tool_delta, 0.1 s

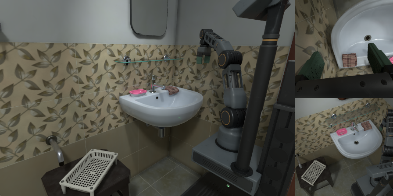R 407 110 1246, 0 100 0, -74 0 -67, 94. Camera 1195, 0 30 95, 100 -1 0

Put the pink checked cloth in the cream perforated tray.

hold
